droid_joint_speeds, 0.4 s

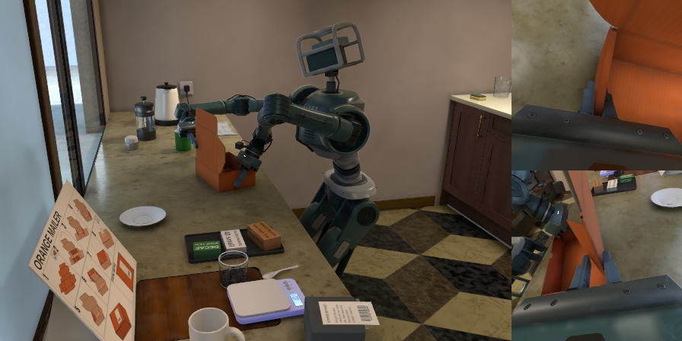R joints 84 32 -80 59 143 -83 -83, 544 -91 136, -25 84 -48, 96 29 -1, 22. L joints 114 18 -123 124 -115 75 -53, 426 88 27, 53 17 -83, 29 -96 -1, 9. Torso joints 373. Base. Camera 704 1746 692, -20 -92 -34, -98 21 0

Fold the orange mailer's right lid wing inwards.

[0.00, -0.09, 0.01, -0.08, -0.02, 0.00, 0.00, 0.96, 0.00, 0.00, 0.00, 0.00, 0.00, 0.00, 0.00, 1.00, 0.000, 0.000, 0.000, 0.000]
